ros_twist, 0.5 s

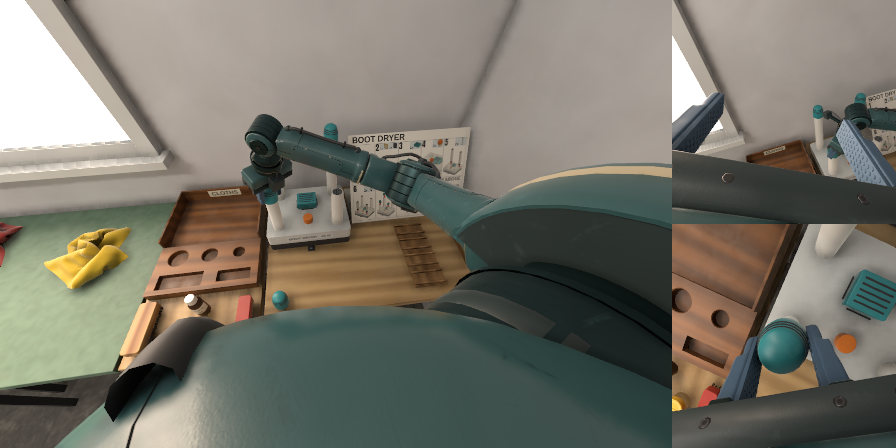R 578 -124 994, 31 7 -95, 22 -97 0, 42. L 421 144 1418, 80 -57 -18, -59 -71 -38, 110. Base. Head -32 50. Camera 92 -40 1417, 54 -33 -77, -52 -85 0

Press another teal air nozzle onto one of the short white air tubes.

right_twist: {linear: {x: 0.000, y: 0.000, z: -0.025}, angular: {x: 0.00, y: 0.00, z: 0.00}}
right_gripper: {position: 0.033}
left_twist: {linear: {x: 0.000, y: 0.000, z: 0.000}, angular: {x: 0.00, y: 0.00, z: 0.00}}
left_gripper: {position: 0.110}
cmd_vel: {linear: {x: 0.000, y: 0.000}, angular: {z: 0.000}}
head: {pan: 0.00, tilt: 0.00}
